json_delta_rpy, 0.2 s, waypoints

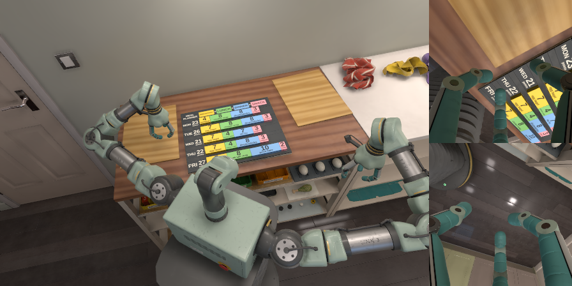R 428 -355 166, 0 0 -100, 56 -83 0, 48, tips 0 -54 147, 18 11 147, -19 10 147. L 289 427 156, 0 0 -100, 81 59 0, 49, tips 0 54 147, 18 -11 147, -18 -11 147. Base. Camera -220 -212 1041, 50 36 -79, 48 -87 -10

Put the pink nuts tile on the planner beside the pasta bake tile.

{"right": {"position": {"x": 0.1, "y": -0.2, "z": -0.2}, "thumb": {"thumb_x": 0.0, "thumb_y": -0.2, "thumb_z": 0.0}, "index": {"index_x": 0.2, "index_y": 0.0, "index_z": 0.0}, "middle": {"middle_x": 0.4, "middle_y": -0.1, "middle_z": -0.1}}, "left": {"position": {"x": -0.4, "y": 1.9, "z": 0.1}, "rotation": {"roll": -0.1, "pitch": 0.0, "yaw": 0.0}, "thumb": {"thumb_x": 0.0, "thumb_y": -0.1, "thumb_z": 0.0}, "index": {"index_x": 0.4, "index_y": 0.3, "index_z": 0.5}, "middle": {"middle_x": -0.4, "middle_y": -0.3, "middle_z": -0.5}}, "base": {"forward": 0.0, "left": 0.1, "turn_left": 0.0}}
